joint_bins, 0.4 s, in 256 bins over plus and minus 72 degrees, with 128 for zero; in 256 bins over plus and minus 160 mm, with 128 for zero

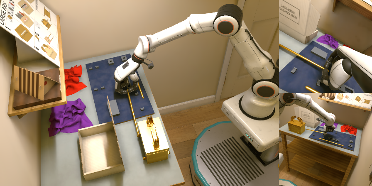R joints 49 32 94 38 44 -82, 585 -404 43, 4 15 -99, 98 -20 1, 0, tips 25 54 155, 26 77 157, 9 64 89, -14 61 80, -32 60 72. Torso joints 459. Camera 885 507 1136, -25 -61 -76, -89 44 -6

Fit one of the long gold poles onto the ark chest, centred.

127 127 130 129 127 128 1 128 128 128 128 128 128 128 128 128 128 128 128 128 128 128 128
